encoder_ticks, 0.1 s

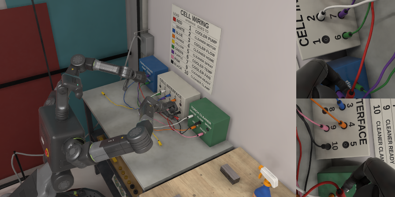R joints 132 35 -113 99 56 -59 30, 655 -174 128, 47 -46 -75, 80 59 14, 3, tips 15 33 124, 16 58 126, 7 45 62, -10 43 55, -22 42 50. L joints 133 37 -118 90 64 -64 5, 668 281 119, 33 71 -62, -82 54 19, 2, tips 14 -35 125, 16 -59 127, 6 -45 63, -10 -42 56, -22 -41 51. Torso joints 171. Base. Camera -131 -1243 1215, 40 70 -59, 87 -49 0
3552,2450,757,3176,2689,1378,2393,3,15,33,124,16,58,126,7,45,62,-10,43,55,-22,42,50,3560,2470,702,3072,2778,1316,2102,2,14,-35,125,16,-59,127,6,-45,63,-10,-42,56,-22,-41,51,171,0,0,2048

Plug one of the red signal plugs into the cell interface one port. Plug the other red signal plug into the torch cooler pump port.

3529,2413,783,3181,2670,1437,2397,0,16,49,119,19,41,120,7,45,62,-10,43,55,-22,42,50,3574,2529,707,3082,2824,1371,1954,0,16,-53,119,19,-39,119,6,-45,63,-10,-42,56,-21,-40,52,172,0,0,2048
